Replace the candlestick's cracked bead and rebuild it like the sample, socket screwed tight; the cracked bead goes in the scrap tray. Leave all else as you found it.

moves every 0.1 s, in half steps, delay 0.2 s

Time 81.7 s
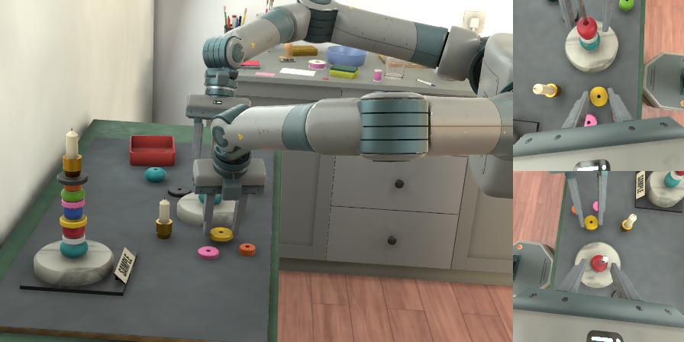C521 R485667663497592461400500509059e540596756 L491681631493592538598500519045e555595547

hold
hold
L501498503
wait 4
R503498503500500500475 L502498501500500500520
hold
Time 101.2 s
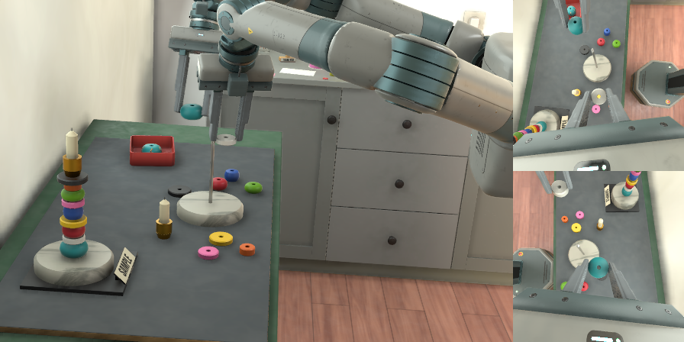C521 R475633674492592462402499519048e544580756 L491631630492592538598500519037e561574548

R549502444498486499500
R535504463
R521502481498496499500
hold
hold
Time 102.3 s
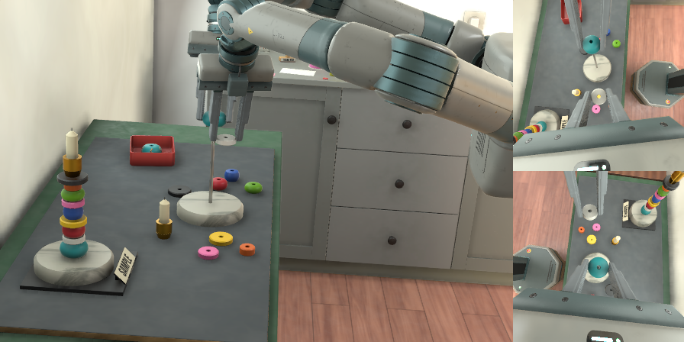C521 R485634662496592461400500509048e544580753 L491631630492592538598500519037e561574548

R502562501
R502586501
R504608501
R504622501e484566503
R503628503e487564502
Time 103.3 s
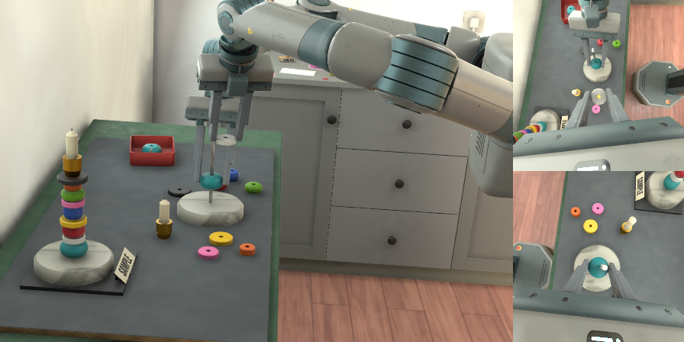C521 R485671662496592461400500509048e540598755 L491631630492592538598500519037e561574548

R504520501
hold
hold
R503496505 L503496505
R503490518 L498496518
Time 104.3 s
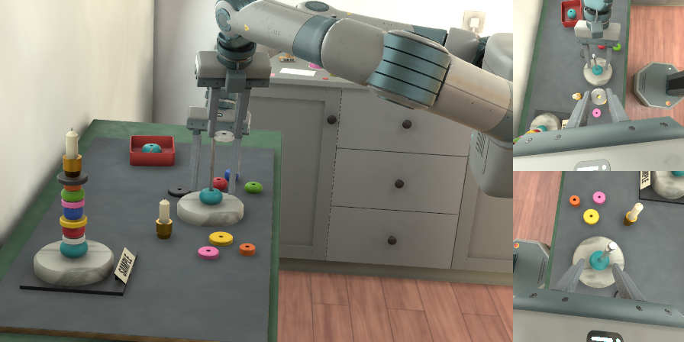C521 R486673670496592461400500509065e541599763 L489631639492592538598500519037e557573554

R514510630 L481510622e443492595
R511520610 L482512603e453496584
R510518581 L488510578e463502564
R507514552 L493508550
R504506528 L498502527
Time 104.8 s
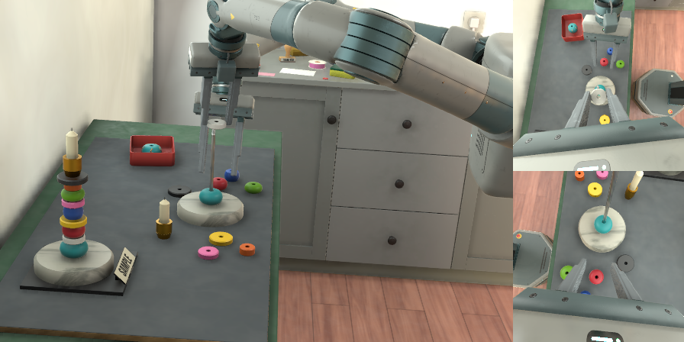C521 R487674694496592461400500509059e548600782 L485633661492592538598500519037e547570571

hold
hold
hold
hold
hold
hold
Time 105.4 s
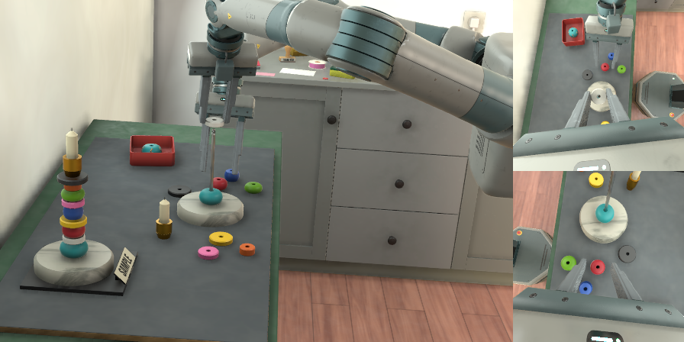C521 R488675697496592461400500509059e549601785 L485633665492592538598501519037e546570574

R503498499
L503498499
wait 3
L502508501
L502518501
L502532501
L503546499
L503572499
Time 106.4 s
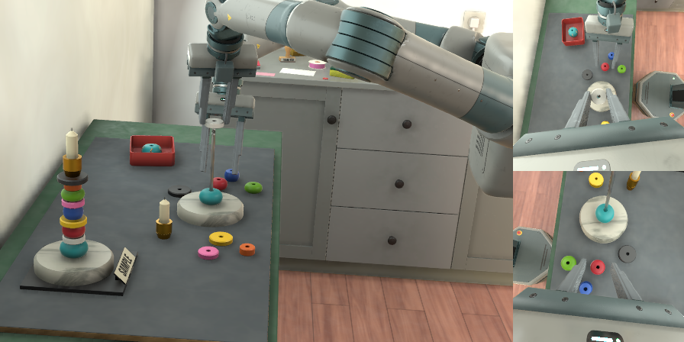C521 R488675697496592461400500509059e549601784 L485635664492592538598501519037e545571573

R502500501 L503596499e481546500
R503510499 L502618501e479554502
R503520499 L502628501e476560503
R503532499 L502618501500500500500e478558504
R503538499 L503598499e482550503
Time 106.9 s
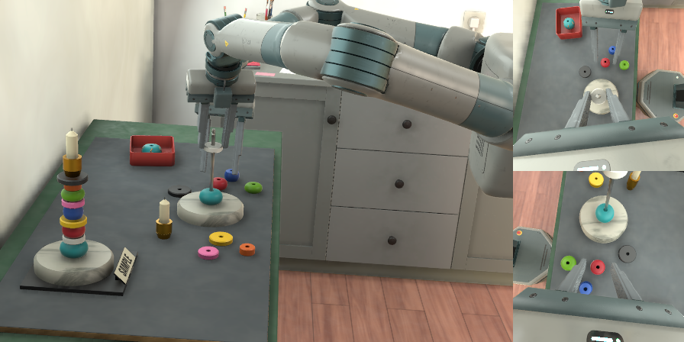C521 R488676697496592461400500509059e549602784 L484652664492592538598500519037e542579572

R502536501 L503570499
R502526501 L504544501
L502522501
R503506499
hold
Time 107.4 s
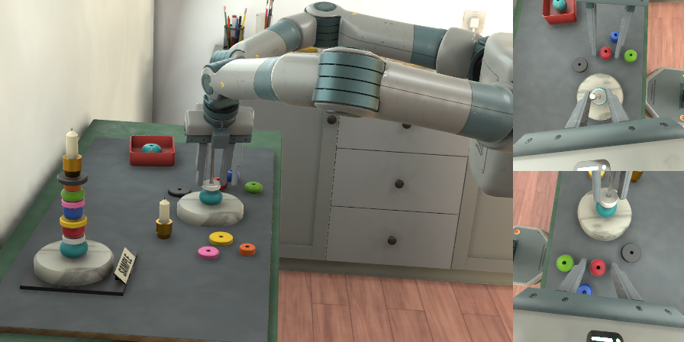C521 R488682697496592461400500509059e548605784 L484668664492592538598500519037e540586573

R502500501500500500475 L503502499500500500520
hold
hold
hold
hold
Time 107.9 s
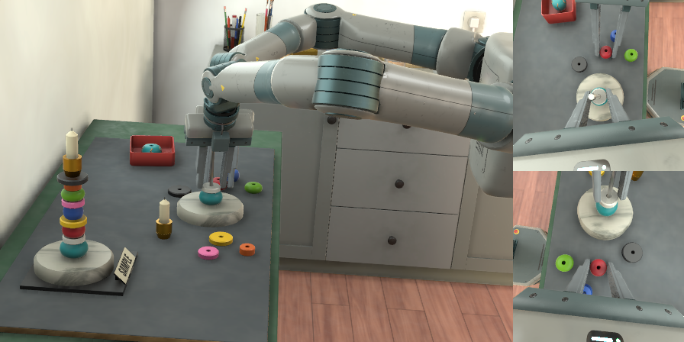C521 R488683697496592461400500509039e548605784 L484669664492592539598500519037e540586572

R502498501500500500494
L502500501
hold
R503494499 L503498499
R503482499 L507496485
R503460499 L508494467
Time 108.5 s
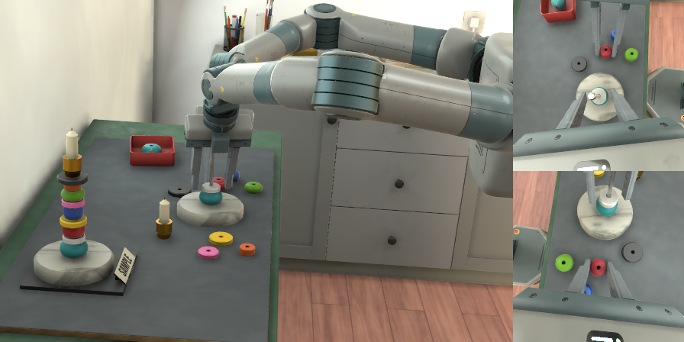C521 R488683697496592461400500509039e548605784 L484669664492592538598500519057e540586572

R502426494 L515494433
R502394486e502444488 L522496402500500500504
R501372471e496432472 L528506379
R499362456e492428458 L531516369500500500507e557520407
R498360445e490430446 L530524379e553522418
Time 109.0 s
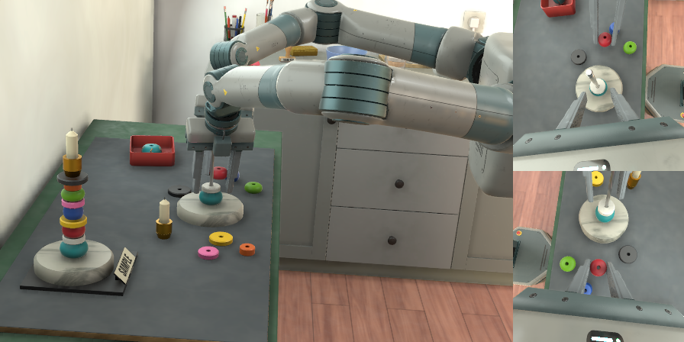C521 R487671696496592461400500510039e549597783 L486669654492592538598500519057e546588561

R498362441e490430438 L525526399
R497362436 L518520430
R498368432 L514514456
R497394417 L509506478
R497424403
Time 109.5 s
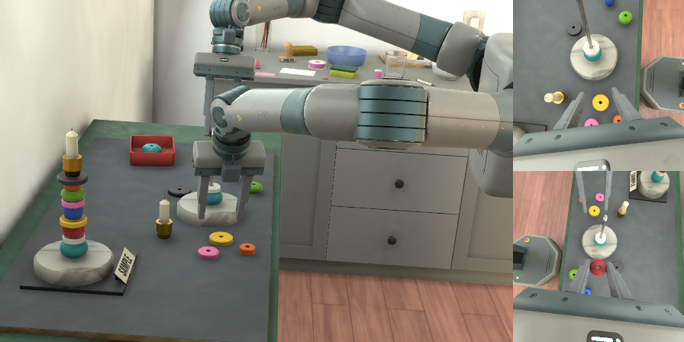C521 R487645685497592461400500509039e547583772 L491674633492592539598500519064e555591548

R494460398
R495486404
R496500427
R499504451
L501496503
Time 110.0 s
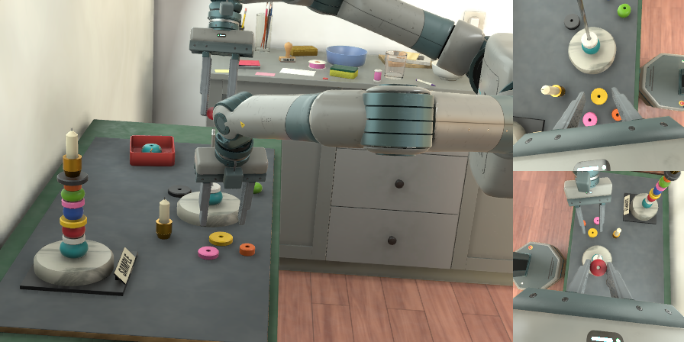C521 R485633666497592461400501509039e544579754 L492674631492592538598500519064e556592547

hold
R503498499
hold
hold
R502508501
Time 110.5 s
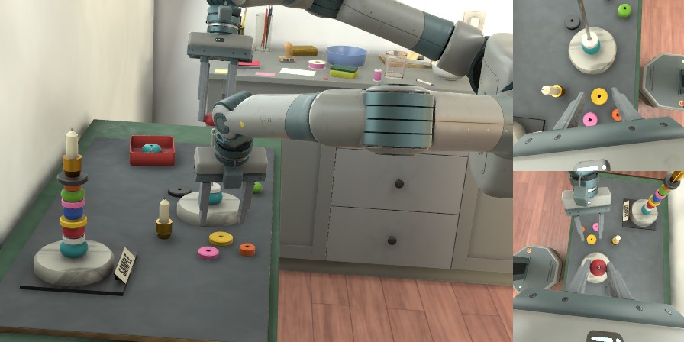C521 R485634661496592461400500509039e544579752 L491674631492592538598500519064e556592547

R502516501
R501530503
R503540503
R503564503
R504588501e488544505 L504500501
R502610501 L502508501
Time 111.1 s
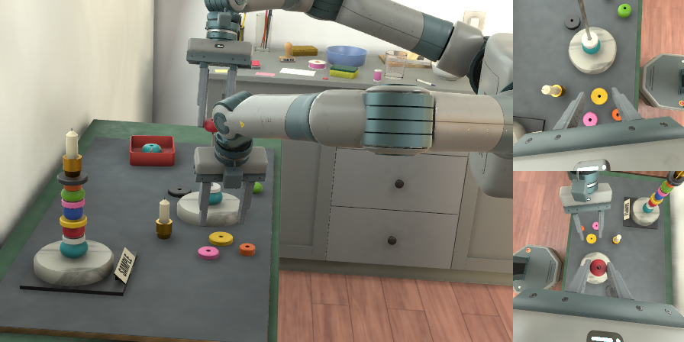C521 R485639661496592461400500509039e543582753 L491674631492592538598500519064e556592547

R502620501 L502520501
R502610501 L501532503
R504592501 L501540503
R503564503 L501536503
R503540503 L501526503
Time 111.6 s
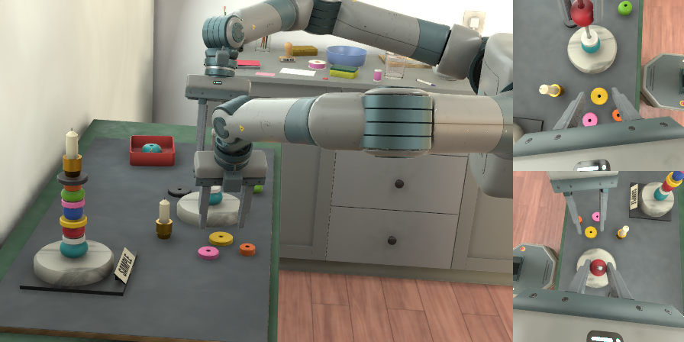C521 R484660661497592461400500509039e540593754 L491678631492592538598500519064e555594547

L504514501
L504506501
R504500501
R504498501500500500520 L501498503500500500476
L501498503
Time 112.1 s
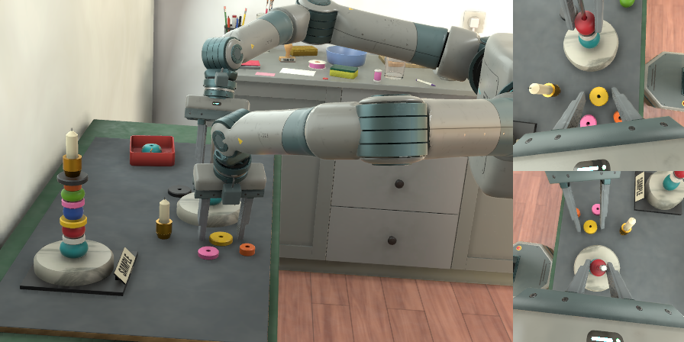C521 R485667661496592461400500509039e540596754 L491682631492592538598500519064e555596547

hold
hold
R503498503 L502496501
R504498514 L502482501500500500494
R505496531 L503462503
R508496561 L502426507e502464507
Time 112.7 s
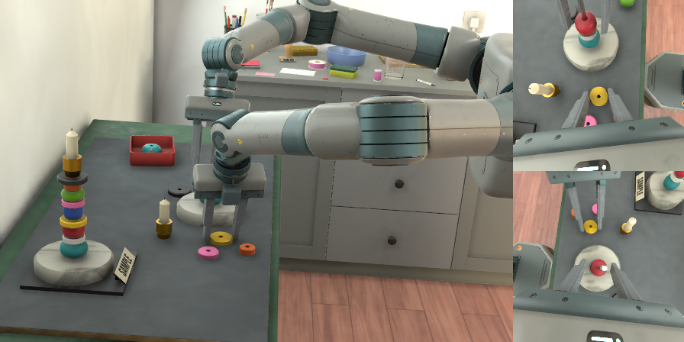C521 R485667662497592461400500509059e540596755 L491682631493592538598500519045e555596547

R512496590 L502394515
R519502613 L497372529
R524508625500500500497 L495362542
R529518629e537510608 L492360552
R531524629e539512602 L490360558
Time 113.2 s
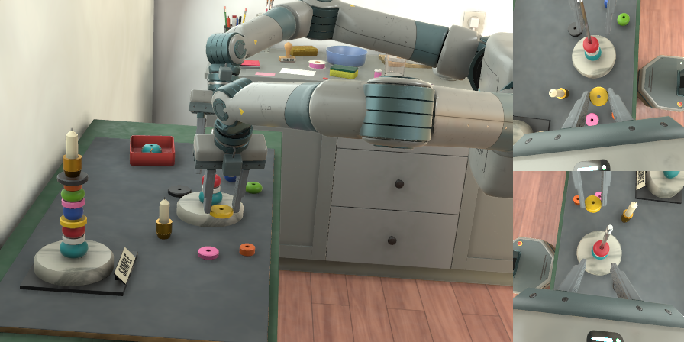C521 R487667678496592461400500510056e544596770 L491663634492592538598500519045e556587549

R533528628e545516602 L490360560e482432557
R534528624e547520597 L490368566e480432565
R531526608e543518583 L489392582
R525522587500500500497 L484424598
R518514562 L483462602
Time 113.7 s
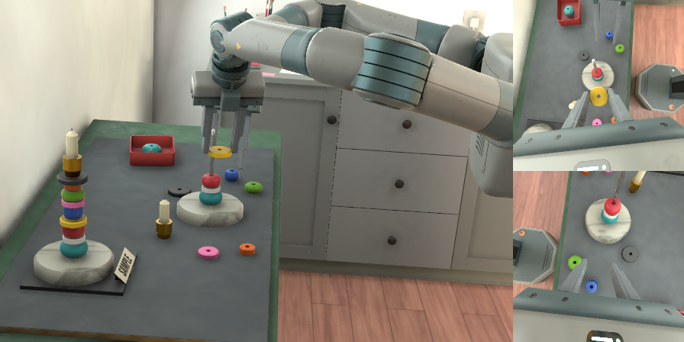C521 R493672702496592461400500510056e553598791 L488637646493592538598500519045e553573559

R513510540 L483488595
R508504521 L488502572
L493504548
L496502526
hold
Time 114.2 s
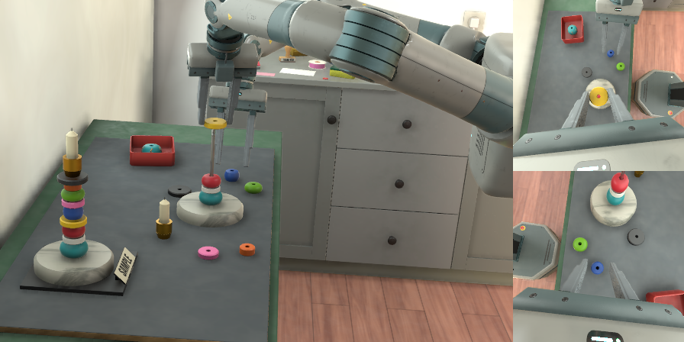C521 R495675711496592461400500509053e557599797 L485633663493592538598500519045e546570573

hold
hold
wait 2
L503508499
L503518499
L503534499
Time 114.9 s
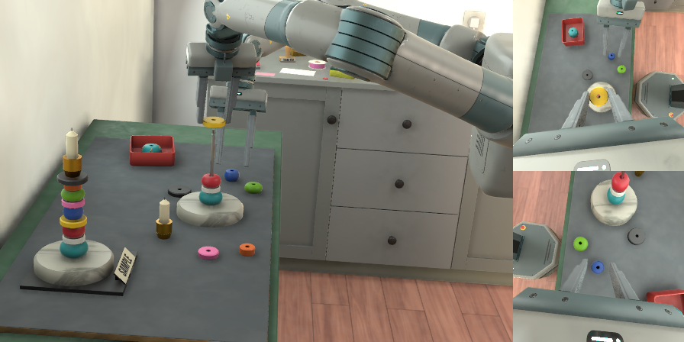C521 R495675711496592461400500509053e557599797 L484634665493592538598500519045e545570574

R502500501 L503550499e489522501
R502508501 L503580499e485534500
R502520501 L503604499e482546498
R502532501 L503612499e479552500
R502538501 L503602499
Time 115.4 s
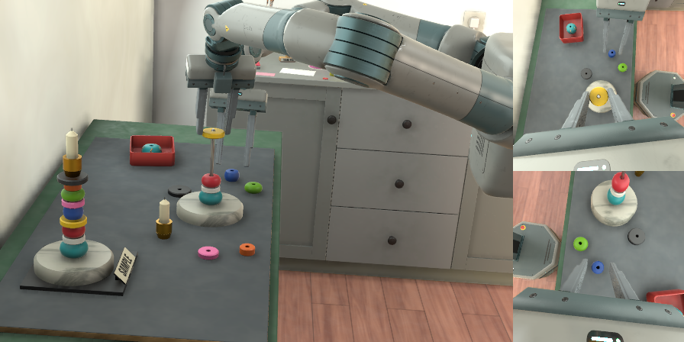C521 R495675711496592461400500509053e557600797 L484643664493592538598500519045e544575573

R502534501 L503576499
R503524499 L504550499
R503514499 L503526499
hold
hold
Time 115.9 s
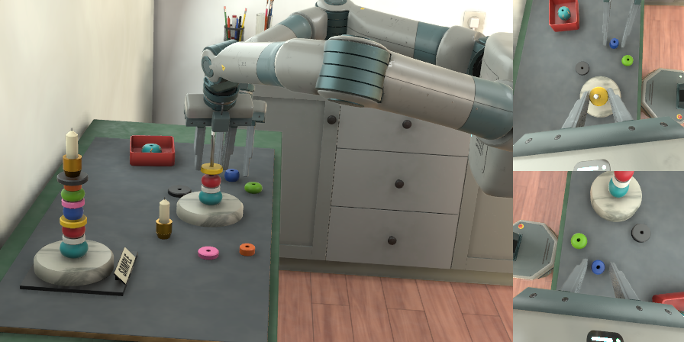C521 R495682711496592461400500509053e556603797 L484660664493592538598500519045e541582572

R502498501500500500476 L503500499500500500520
hold
L502498501
hold
R502494501 L503496499
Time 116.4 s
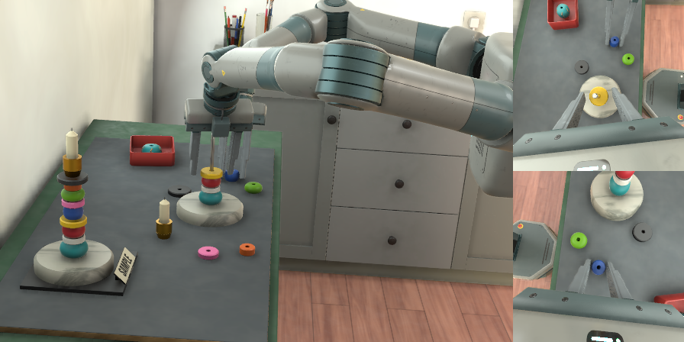C521 R495683711496592461400500509033e556603797 L484661664493592539598500519065e541582572

R502482501500500500494 L506496487
R501464498 L507496471
R501432490 L512496441
R498402479 L517498413500500500497
R495386456 L516506388e540514425
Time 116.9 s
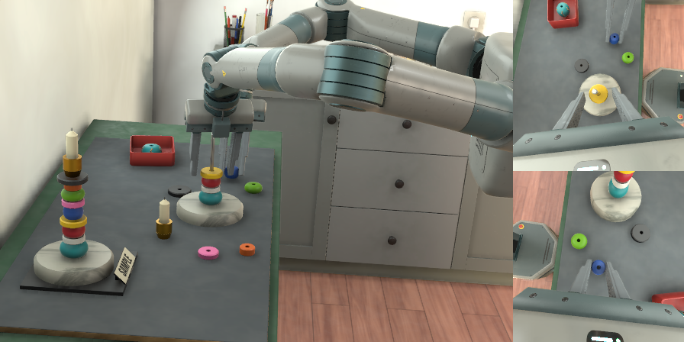C521 R495678711496592461400500510033e556601797 L485661661493592539598500519065e543583569

R489380436 L514518375
R488382419e468440427 L507532372
R486384412e469438419 L503542371498500499497
R484384409e471436413 L500548374
R484386409 L500546379
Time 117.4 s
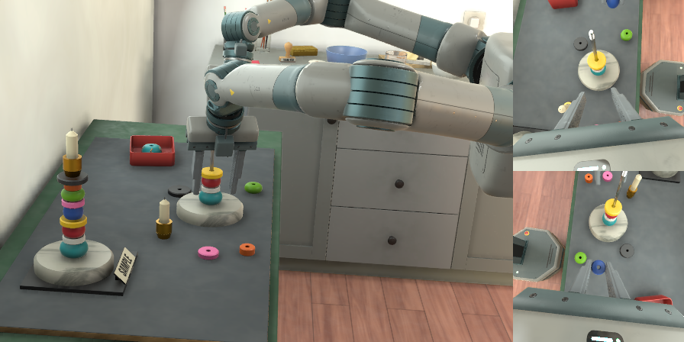C521 R492656699496592461400500509033e553590788 L487665637493592539598500519059e552587553

R483388407 L501540396
R482396402 L502534415
R482420396 L500522439
R480448391 L499514462
R482476396 L500506481
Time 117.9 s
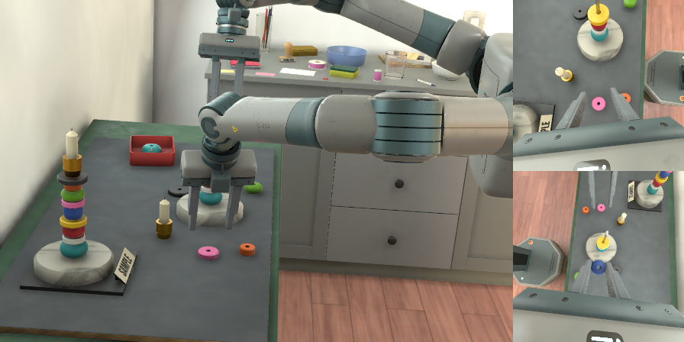C521 R488635680497592461400500509033e548579769 L486673617493592538598500519059e559594542

R485496407 L502502492
R488504431
R493504454
hold
hold
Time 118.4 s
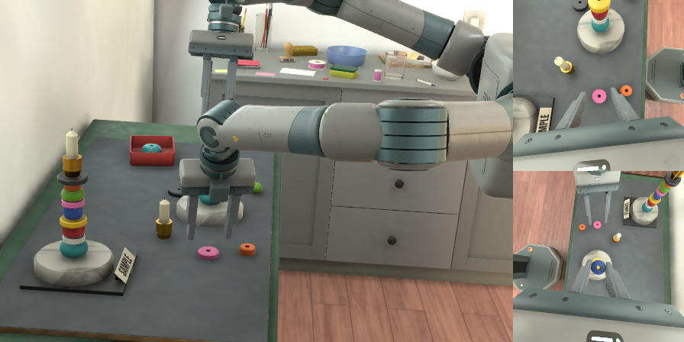C521 R485633663497592461400500509033e544578753 L486674615493592538598500519059e560595541

hold
R502498501
hold
hold
R503508503
R503518503
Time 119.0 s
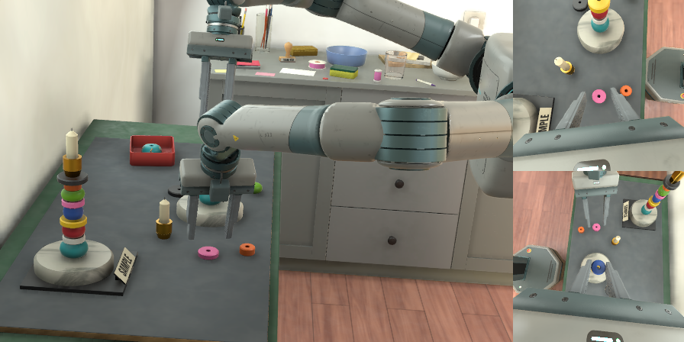C521 R485634661496592461400500509033e544579752 L486674615493592538598500519059e560595541

R503532503
R501544503 L501500503
R501570503e491534503 L501508503
R501594503 L501520503
R501600503 L502532501
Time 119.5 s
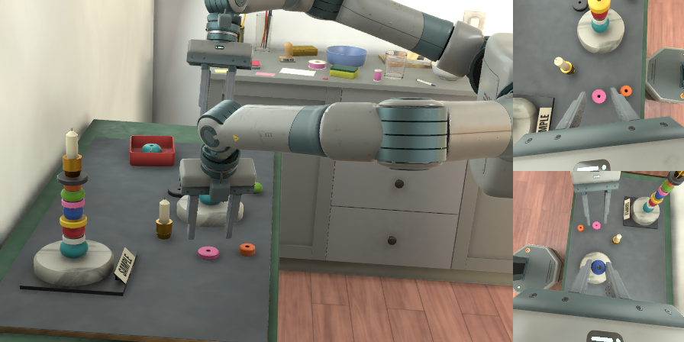C521 R485640661496592461400500509033e543582753 L486675615493592538598500519059e560595542

R504592501 L502540501
R504568501 L502536501e489516507
R504544501 L502526501e492512506
R504522501 L501514503e494502506
hold
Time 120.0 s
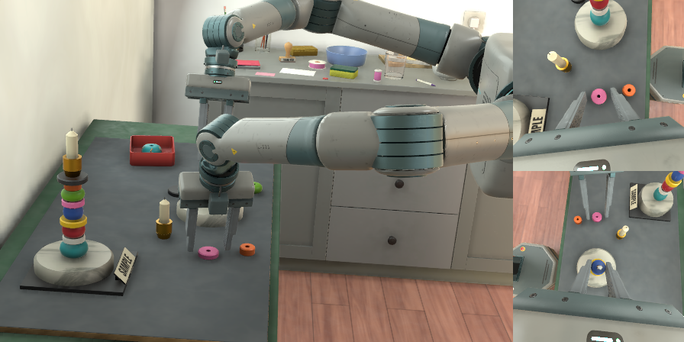C521 R484657661496592461400500509033e541590754 L486681615493592538598500519059e559598542

hold
R503500503500500500520 L502498501500500500474
hold
hold
hold
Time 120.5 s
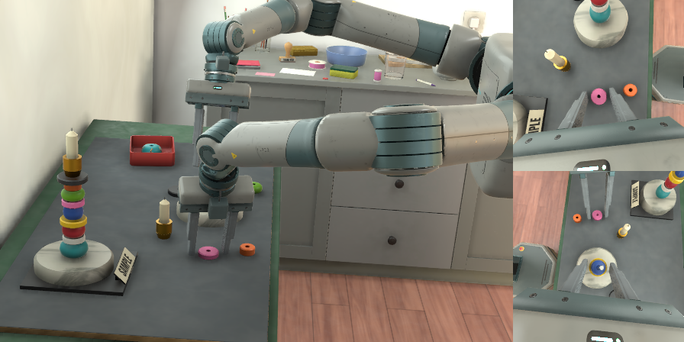C521 R485658661496592461400500509053e541590754 L486683615493592538598500519037e559597542

L503494503
R503496516 L503482503500500500494
R506496535 L503462503
R514498569 L503430509
R526504598500500500503 L502402521
R547522611 L501386544
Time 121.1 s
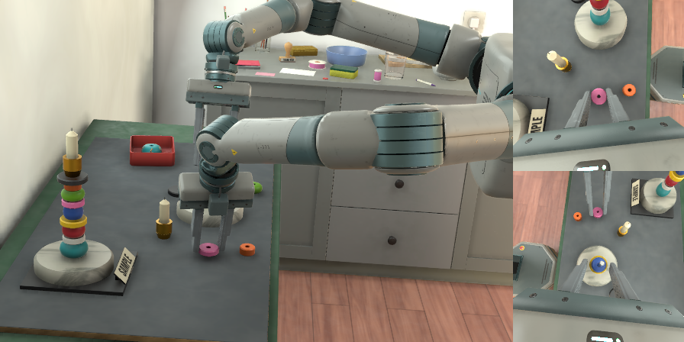C521 R485658666496592461400500509053e542590758 L486678615493592538598500519037e560596542

R566542611e535512616 L500380567e479442540
R581558601e540516613 L500382582e474438549
R589566589e540520605 L499382590e472436556
R585564575e537522589 L499384590e471438560
R573554561500498500503 L500384592
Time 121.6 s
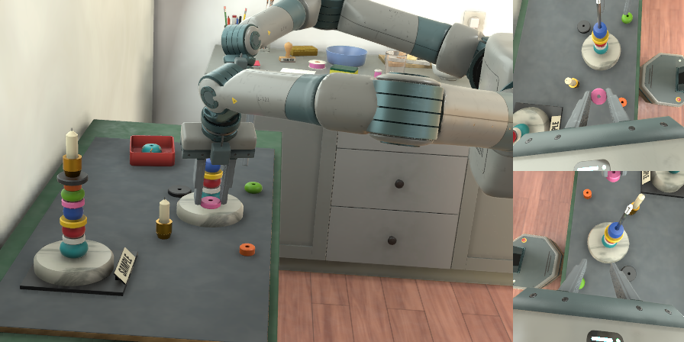C521 R497666686496592461400499510056e549592781 L485656627493592538598500519037e557585548

R553540544 L499388596
R537524530 L500398601
R522512517501500498500 L499422609
L499448615e463464585
L499476609e464474581
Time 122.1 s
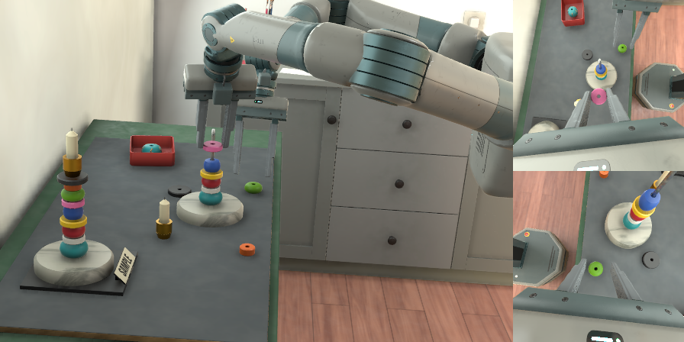C521 R507674695496592461400499509059e554594792 L485635645493592538598500519037e552573561

R502500501 L499494596
L501504571
L501506549
R503498499
hold
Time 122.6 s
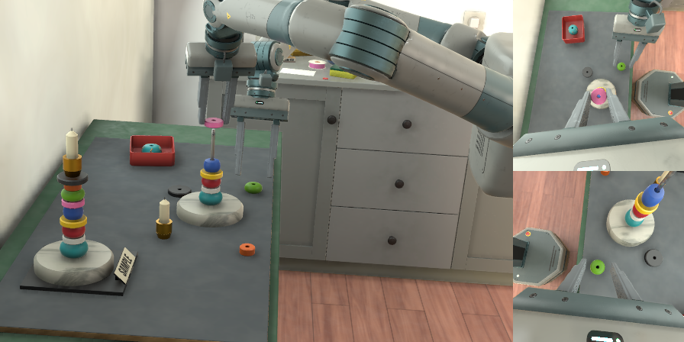C521 R507675695497592461400500509059e554595792 L484633663493592538598500519037e546569573

L503498505
hold
hold
hold
L503506499
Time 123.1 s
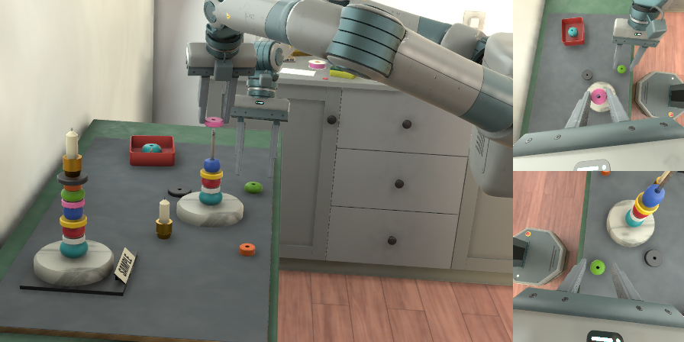C521 R507675695497592461400500509059e554595792 L484634665493592538598500519037e545570574

L503514499
L501524498
L501534498
R502508501 L503552499
R502520501 L502572501
R502534501 L502574501e485534500
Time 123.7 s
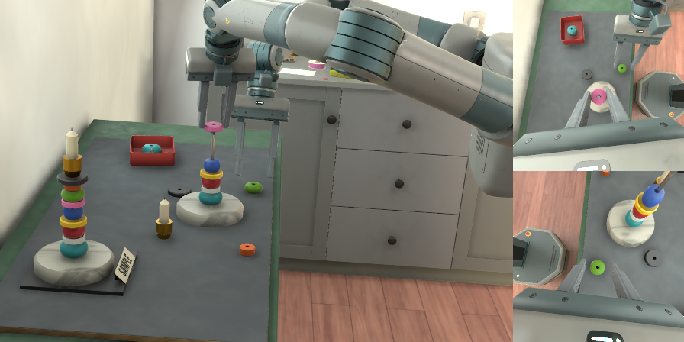C521 R507675695496592461400500509059e554595792 L484638664493592538598500519037e545572574

R503542499 L502568501e490528499
R503538499 L502550501
R504528499 L502532501
R502514501
hold
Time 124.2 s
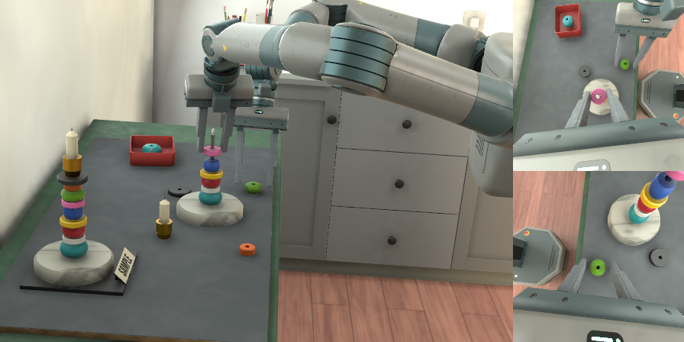C521 R507682695497592461400500509059e553599791 L484651664493592538598500519037e543577573

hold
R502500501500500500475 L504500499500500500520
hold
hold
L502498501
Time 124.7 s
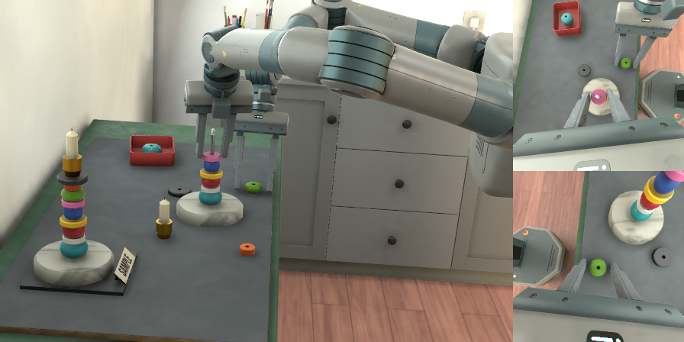C521 R507683695496592461400500509039e553599791 L484652664493592538598500519057e543577573

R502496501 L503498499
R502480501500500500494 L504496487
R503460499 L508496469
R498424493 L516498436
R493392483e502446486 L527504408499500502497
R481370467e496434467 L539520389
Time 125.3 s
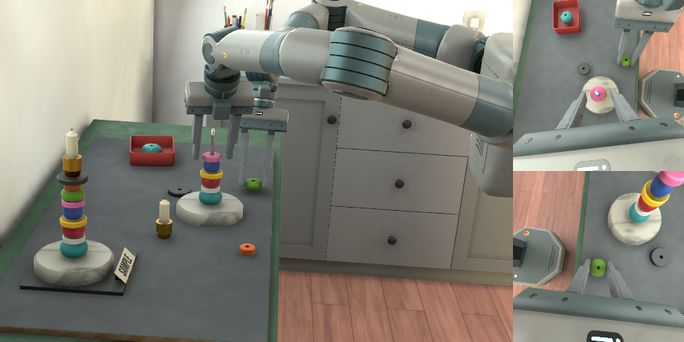C521 R507678695497592461400500509040e554597791 L485652660493592538598500519057e544578570

R471364451e487434448 L547536383500500500500
R464362441e482438436 L554554387
R461364437e479444426 L557566392501500498495
R458364434e481440419 L560574395
R456370432 L561574400
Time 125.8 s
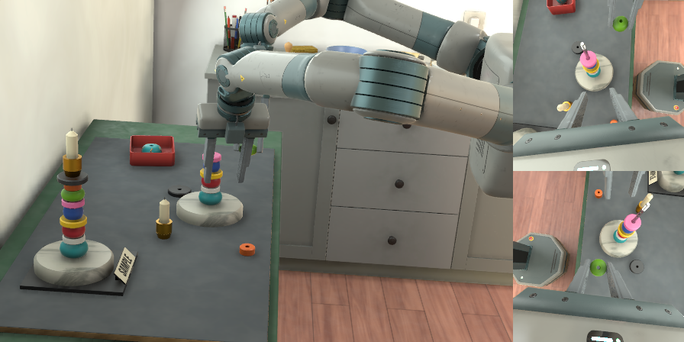C521 R501653686497592461400500509039e552584782 L493660638492592538598500519049e555583550

R449392421 L555566412
R444422411 L546556428
R440460410 L533538449
R444486417 L523526467
R457500436 Le509502492
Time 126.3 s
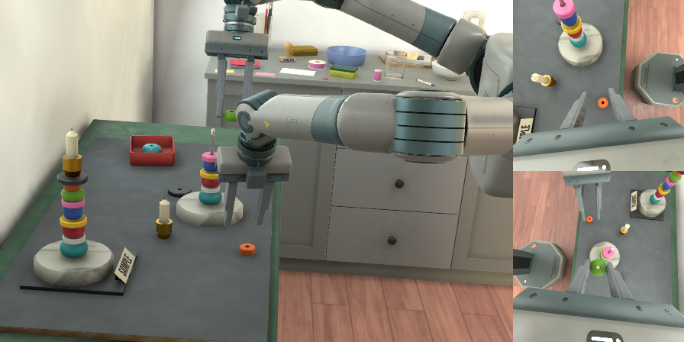C521 R491633670497592462400501509039e547576762 L503672622493592539598500519049e567592536

R473504458
R488502479
R496500492
hold
hold
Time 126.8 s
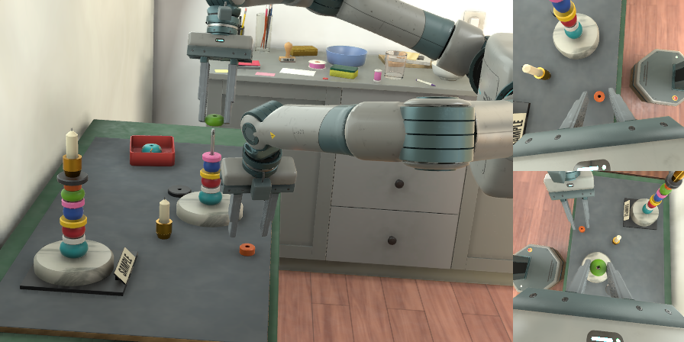C521 R485634662497592461400500509039e544578751 L504674620493592538598500519049e568592535

hold
L502498501
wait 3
R503498503
hold
hold
R503506503
R503518503
R503534503 L501508503
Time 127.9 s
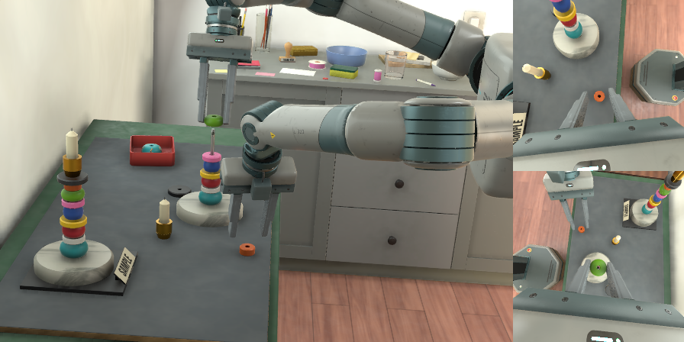C521 R485634661497592461400500509039e544578751 L504674619493592538598500519049e568592535

R501546503 L501520503
R501562503 L501534503
R503570503 L502540501
R503562503 L504536501
R503544503 L504526501
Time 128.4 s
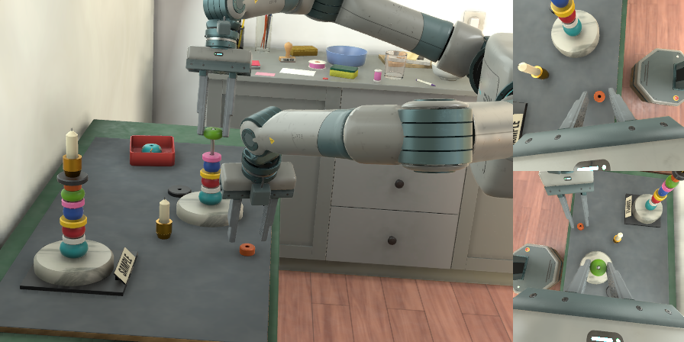C521 R485644662497592461400500509039e543583753 L504679619493592538598500519049e567594535

L504514501499500502500
R504510501499500502500 L504506501
hold
R503500503500500500520 L501498503500500500474
hold
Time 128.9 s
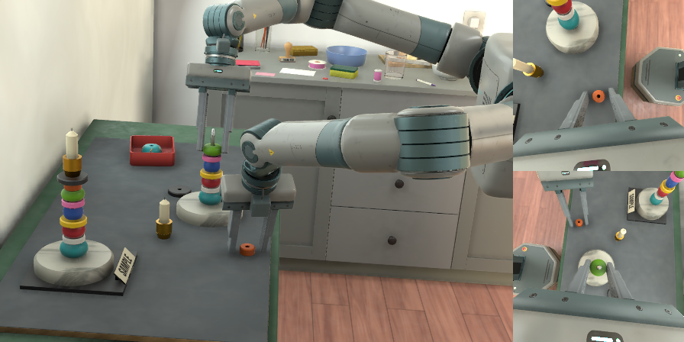C521 R485650662496592461400500509039e542586754 L504682619492592538598500519049e567595535

hold
hold
R503498503 L502494501
R503496516 L504482501500500500493
R504496535 L501464503500500500504
R502502568e511502552 L499432510
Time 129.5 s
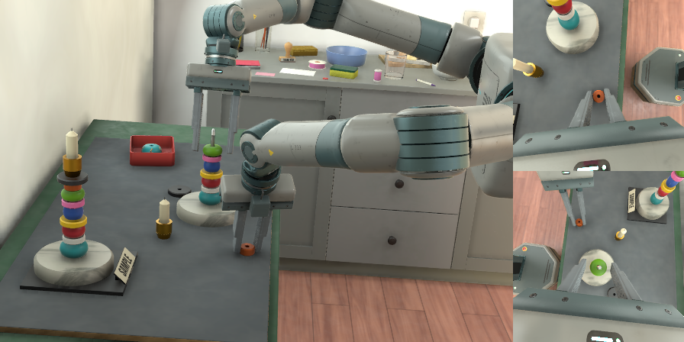C521 R485650662497592461400500509059e542586754 L504682619493592538598500519028e567595535

R496512593499500502504e511512566 L496404520
R476538597e505530556 L486386539
R454564586500500500504e498552533 L477380560
R436590570e487570502 L470380575
R426602556e483578482 L467384580
